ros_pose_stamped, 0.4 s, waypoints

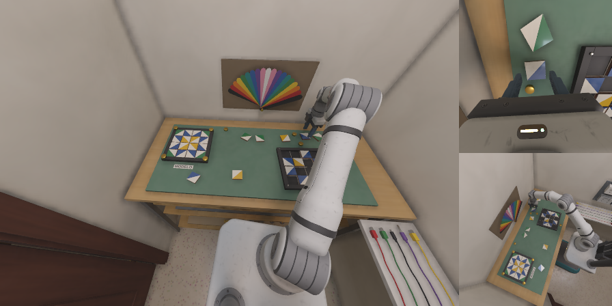R 709 -178 60, 0 0 -100, -98 -21 0, 58. Base. Camera -2 162 672, 61 10 -78, 16 -99 0
pose: {position: {x: 0.7093, y: -0.1781, z: 0.0603}, orientation: {x: 0.779, y: -0.627, z: 0.002, w: 0.001}}
gripper: {position: 0.0578}
base: {forward: 0.0000, left: 0.0000, turn_left: 0.000}

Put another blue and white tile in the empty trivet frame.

pose: {position: {x: 0.7096, y: -0.1781, z: 0.0341}, orientation: {x: 0.777, y: -0.629, z: 0.002, w: 0.001}}
